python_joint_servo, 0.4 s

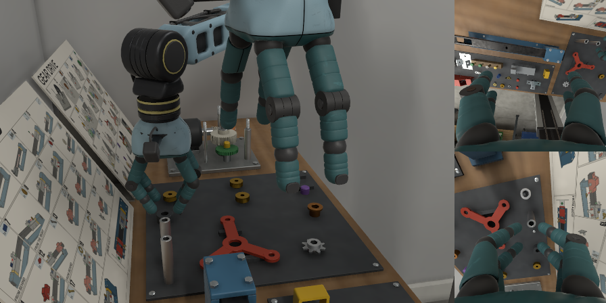R joints 50 16 -61 62 50 -84 57, 540 -119 957, 0 0 -100, 95 -31 0, 24, tips 18 -20 131, 19 20 131, -19 20 131, -19 -20 131. L joints 72 40 -70 98 -102 100 -35, 489 164 1156, 0 0 -100, 0 -100 0, 112, tips 19 66 131, 19 -66 131, -19 -66 131, -19 66 131. Torso joints 901. Base. Camera 627 473 1286, -28 -88 -39, -95 31 -2
right.servo_j([0.877, 0.281, -1.068, 1.086, 0.864, -1.472, 0.987])
right.gripper.move(0.024)
right.move_thumb(0.018, -0.020, 0.131)
right.move_index(0.019, 0.020, 0.131)
right.move_middle(-0.019, 0.020, 0.131)
right.move_ring(-0.019, -0.020, 0.131)
left.servo_j([1.264, 0.702, -1.219, 1.716, -1.784, 1.748, -0.617])
left.gripper.move(0.112)
left.move_thumb(0.019, 0.066, 0.131)
left.move_index(0.019, -0.066, 0.131)
left.move_middle(-0.019, -0.066, 0.131)
left.move_ring(-0.019, 0.066, 0.131)
torso.move(0.901)
base.move(0.000, 0.000, 0.000)

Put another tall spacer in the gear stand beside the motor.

right.servo_j([0.875, 0.286, -1.067, 1.089, 0.865, -1.471, 0.984])
right.move_thumb(0.018, -0.021, 0.131)
right.move_middle(-0.019, 0.021, 0.131)
right.move_ring(-0.019, -0.021, 0.131)
